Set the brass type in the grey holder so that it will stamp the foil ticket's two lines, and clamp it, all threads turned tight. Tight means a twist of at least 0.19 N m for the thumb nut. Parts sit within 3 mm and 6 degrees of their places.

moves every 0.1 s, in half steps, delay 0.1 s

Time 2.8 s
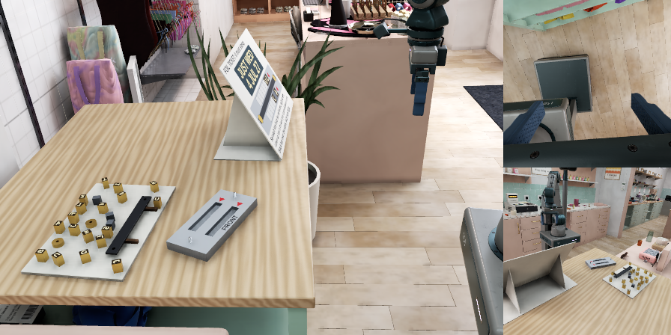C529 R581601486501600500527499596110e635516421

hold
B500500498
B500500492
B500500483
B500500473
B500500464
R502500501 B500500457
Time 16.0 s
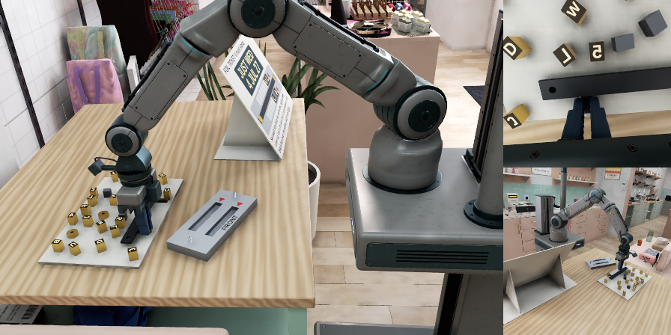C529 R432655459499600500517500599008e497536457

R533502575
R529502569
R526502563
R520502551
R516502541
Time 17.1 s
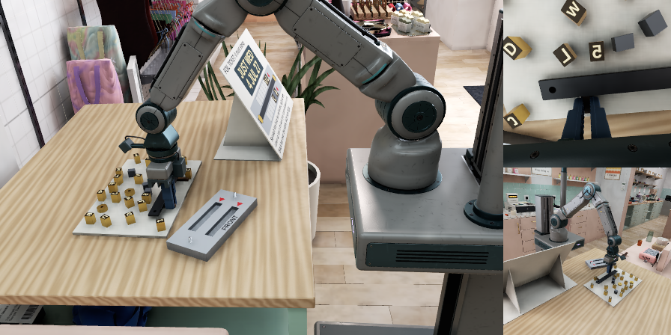C529 R441655481499600500517501599008e500531469

hold
hold
R501500503500502500512
hold
R500500500
R499500497500500500500
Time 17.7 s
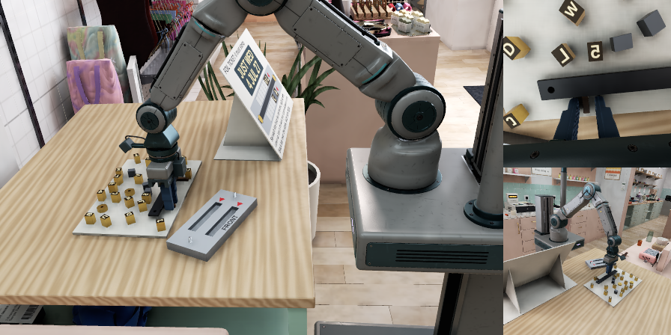C529 R441655481499600500517501599020e500531470

R500496500
R502486505501502498500
R502470510501504498500
R498452510
R488436521500500500540
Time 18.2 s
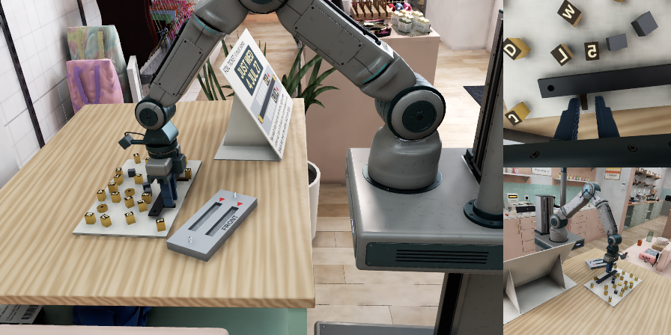C529 R441652482500600500518500598020e502530469

R476422542500500500540
R466416559500500500540
R460416567500500500540
R463420560500500500540
R477424540500500500540
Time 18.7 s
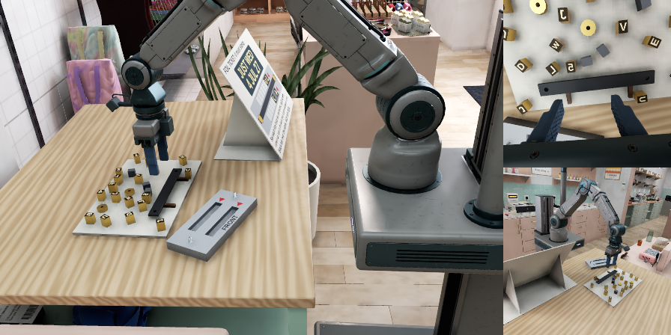C529 R435632493500600500518500598060e506525474

R489438519500500500540
R496468505500500500535
R497492501
R500502500
hold
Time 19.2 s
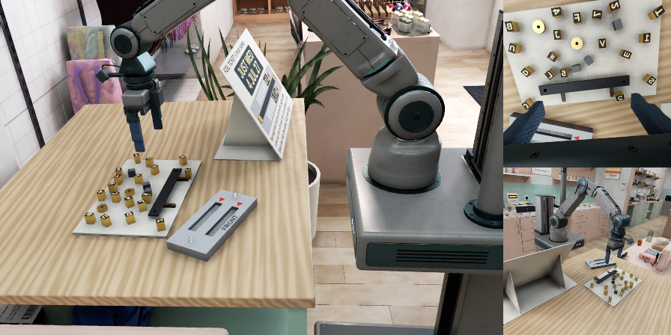C529 R431619499500600500519500598110e508524477

hold
hold
R496500498500506500460
R493500497500516500460
R484508492500538500460
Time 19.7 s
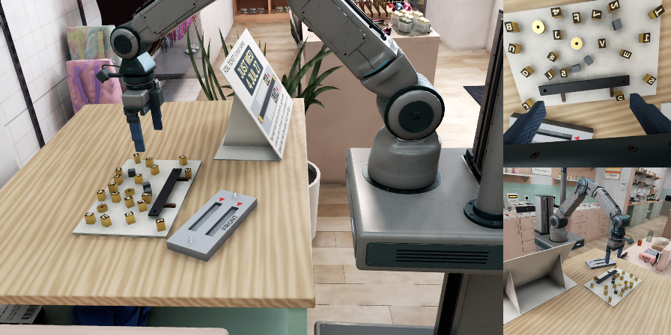C529 R431620499500600500520500598092e508524476

R470518488500560500460
R456530486500578500474
R447542482500590500500
R444554478498596499500
R442560477500596500500
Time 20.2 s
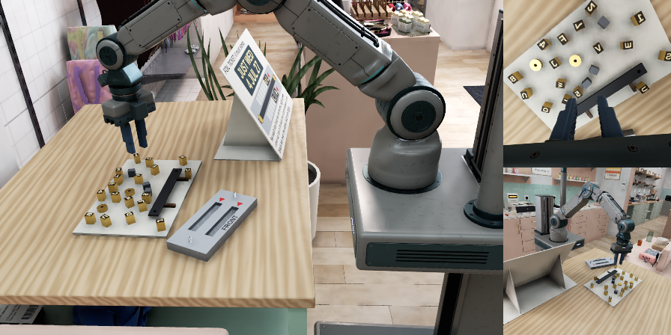C529 R422626496500600500571500571026e499532471

R443562480500596500500
R449562481500592500500
R459558488500580500500
R470550488499562502500
R483536494499538502500
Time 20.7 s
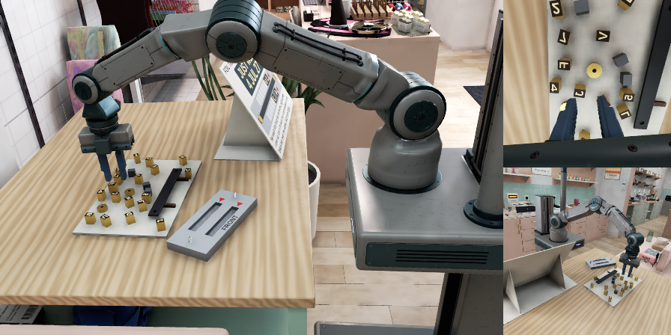C529 R408642491501600500600499495026e486552466

R494524499502516501500
hold
R500502500500500500500
hold
R500500500
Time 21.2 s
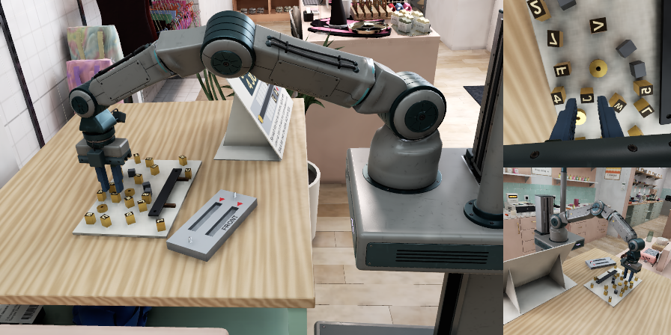C529 R406647490501600500597500477026e484557465

hold
R501506498499502502500
R501510498
R501516498500502500500
R500520500
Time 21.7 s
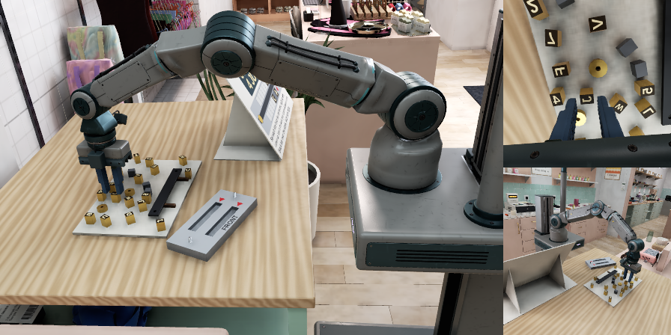C529 R406649490500600500597500476026e484557465

R500520500
R500514500
hold
hold
R499500502500500500484
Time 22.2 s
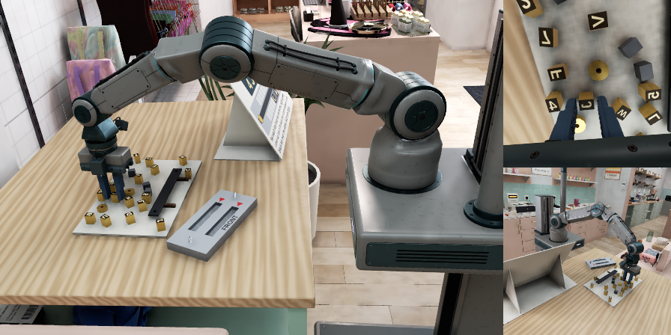C529 R406653490500600500597500476026e483559465

hold
hold
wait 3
R500488500
R502474501
R507456499
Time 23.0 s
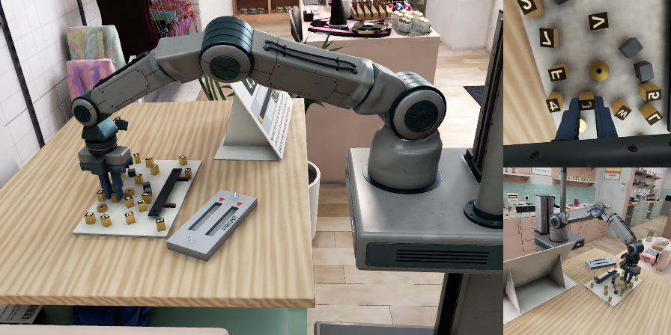C529 R406652490500600500597500476017e483559465

R515448496500502500500
R537454491500506500500e530446474
R563466483500508500500
R592482477500512500500
R614494474501514498500
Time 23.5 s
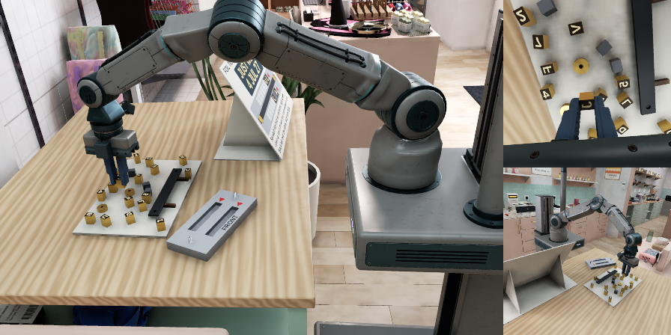C529 R414641488500600500596500472017e490546461

R625500473501514498500
R629498470501514498500
R631498471499514497500
R628500472499514497500
R614502474501514498500
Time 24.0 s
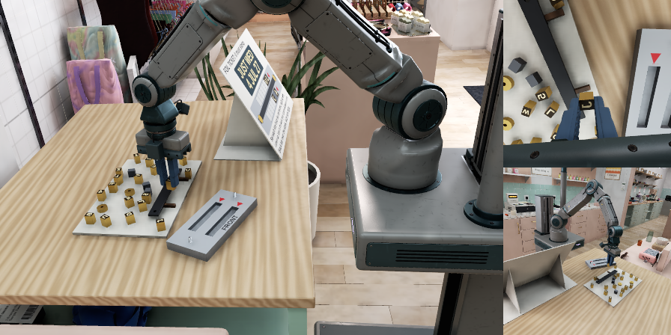C529 R446640480500600500592500460017e509525453

R597506477501512498500
R567512485500508500500
R539518492500506500500
R518518495
R505514498
